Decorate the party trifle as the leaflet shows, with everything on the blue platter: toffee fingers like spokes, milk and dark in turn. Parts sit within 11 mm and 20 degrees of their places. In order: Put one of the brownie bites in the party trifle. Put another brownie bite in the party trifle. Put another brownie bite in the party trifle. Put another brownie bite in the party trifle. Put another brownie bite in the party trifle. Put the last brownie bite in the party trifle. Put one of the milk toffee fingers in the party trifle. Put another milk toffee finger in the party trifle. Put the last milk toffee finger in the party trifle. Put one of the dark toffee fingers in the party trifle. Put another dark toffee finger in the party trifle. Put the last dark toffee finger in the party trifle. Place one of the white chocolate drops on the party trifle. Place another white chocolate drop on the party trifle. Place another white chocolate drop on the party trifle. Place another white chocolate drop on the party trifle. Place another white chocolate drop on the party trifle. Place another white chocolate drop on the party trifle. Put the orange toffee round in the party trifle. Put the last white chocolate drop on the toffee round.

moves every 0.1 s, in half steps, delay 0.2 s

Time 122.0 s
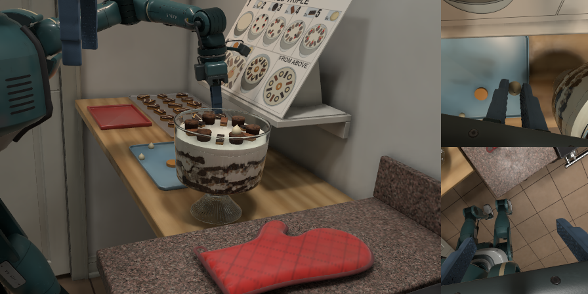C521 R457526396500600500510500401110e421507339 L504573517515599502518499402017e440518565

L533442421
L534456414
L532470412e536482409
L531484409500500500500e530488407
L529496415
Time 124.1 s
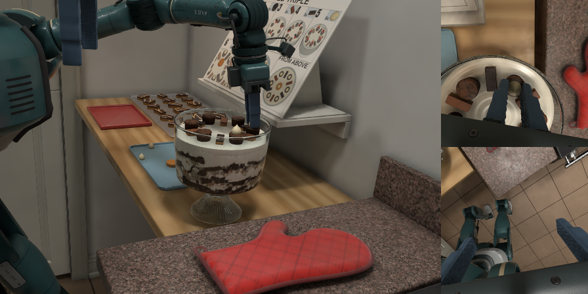C521 R457526396500600500510500401110e421507339 L521570471515599502519499402017e459519523

hold
L500496500
L499490502
L499476502
L500462500
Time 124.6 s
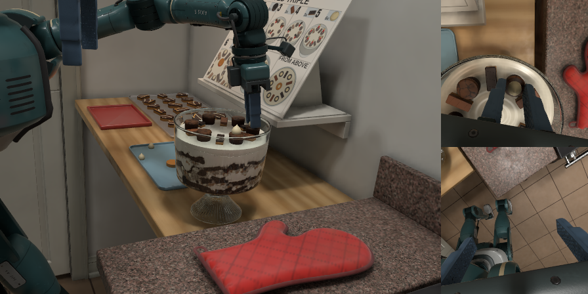C521 R457526396500600500510500401110e421507339 L521569472514599502519499402024e458518523

L494460509
L486466529500498500500
L477474553
L470480570500496500500
L463488582500494500500e469478585
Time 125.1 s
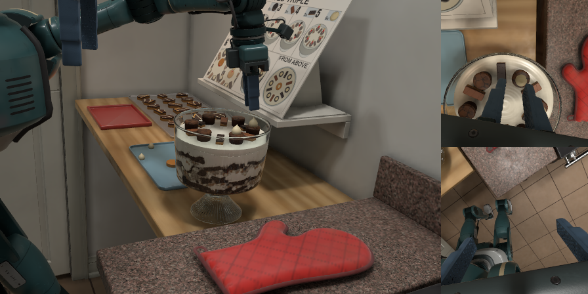C521 R457526396500600501510501401110e421507339 L518560477515599502519499402024e456514529

L460498592500494500500
L458508597500494500500
L457518599501494503500
L455526598501494503500
L456534596500494500500
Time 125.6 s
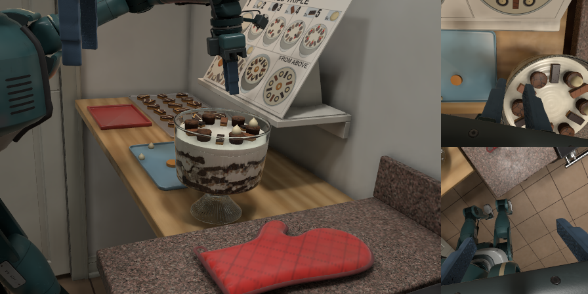C521 R457526396500600501510501401110e421507339 L507560502515599503525499403024e446512553

L456542595500492500500
L459550589501492503500e444526571
L461556588501492503500e445528562
L462560586500492500500e442534559
L463564582500492500500
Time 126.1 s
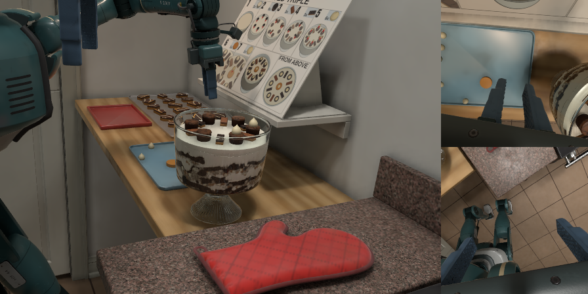C521 R457526396500600501510501401110e421507339 L496572527514599504531499405024e431519574

L463568582500492500500
L469570580502492501500
L471572579502492501500
L474572578499494502500
L476572577499494502500
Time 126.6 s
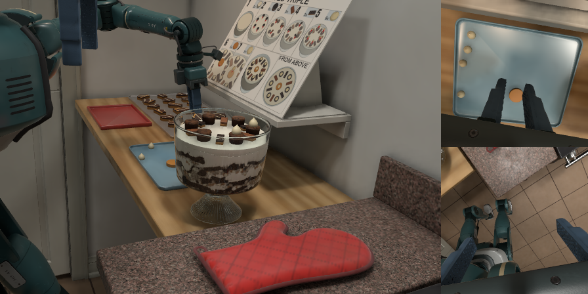C521 R457526396500600501510501401110e421507339 L487590549514599505538500407024e416531586

L482570573500494500500
L487566570500494500500
L493556562e480514507
L499546553502496501500
L502530537
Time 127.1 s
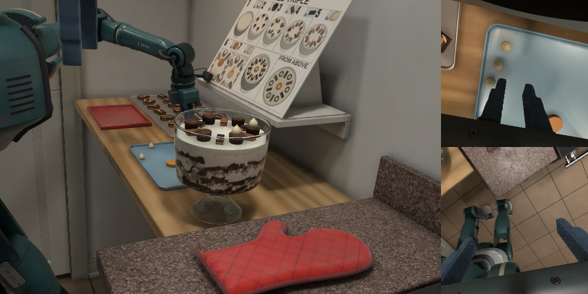C521 R457526396500600501510500401110e421507339 L483608568513599505542499409024e406539591

L502516518
L500504504
hold
hold
L502518501
L502536501
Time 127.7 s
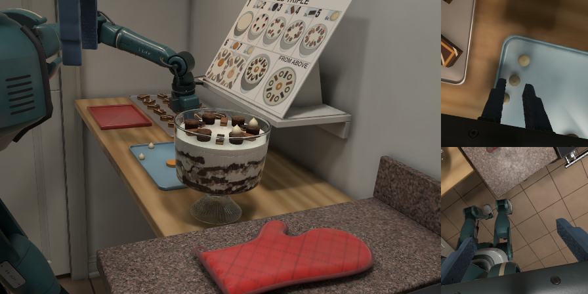C521 R457526396500600500510500401110e421507339 L483612573513599506543500410024e406539591

L502536501
L502526501
L502514501498500499500
L500508500
hold
